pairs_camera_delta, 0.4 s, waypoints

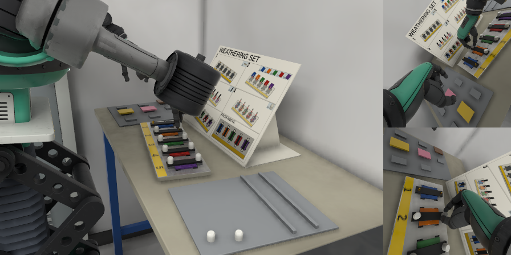R -40 -17 1074, 0 94 35, 25 -34 91, 3, tips 16 32 125, 16 57 126, 7 44 66, -10 42 58, -21 40 53. L -195 -176 1192, 0 94 35, -99 -4 10, 35, tips 15 -12 124, 15 -81 126, 7 -43 74, -10 -40 66, -21 -39 60. Base. Camera 413, 0 -94 -35

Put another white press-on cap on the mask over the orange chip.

R: position x=+0 y=+6 z=+2 grip=-3 thumb thumb_x=+1 thumb_y=+6 thumb_z=-1 index index_x=+1 index_y=-6 index_z=-2 middle middle_x=+0 middle_y=+0 middle_z=+0 ring ring_x=+0 ring_y=+0 ring_z=+0 little little_x=+0 little_y=+0 little_z=+0 | L: position x=+0 y=+0 z=+0 grip=+1 thumb thumb_x=+0 thumb_y=+0 thumb_z=+0 middle middle_x=+0 middle_y=+0 middle_z=+0 ring ring_x=+0 ring_y=+0 ring_z=-1 little little_x=+0 little_y=+0 little_z=+0 | base forward=+0 left=+0 turn_left=+0.0
